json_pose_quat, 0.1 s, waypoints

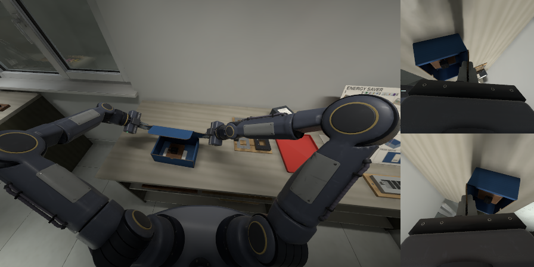R 498 -26 957, 45 52 -73, -88 14 -44, 2. L 555 286 957, 25 -64 -73, 88 -15 44, 2. Base. Head 0 50. Camera 49 2 1515, 64 0 -77, 0 -100 0
{"right": {"position": [0.498, -0.026, 0.957], "rotation": [0.369, -0.654, 0.660, 0.029], "gripper": 0.002}, "left": {"position": [0.555, 0.286, 0.957], "rotation": [0.358, 0.754, 0.542, -0.093], "gripper": 0.002}, "base": [0.000, 0.000, 0.000], "head": [0.000, 0.874]}

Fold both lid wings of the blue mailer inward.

{"right": {"position": [0.542, -0.076, 0.962], "rotation": [0.315, -0.652, 0.681, 0.113], "gripper": 0.000}, "left": {"position": [0.572, 0.238, 0.962], "rotation": [0.302, 0.710, 0.619, -0.145], "gripper": 0.000}, "head": [0.012, 0.869]}
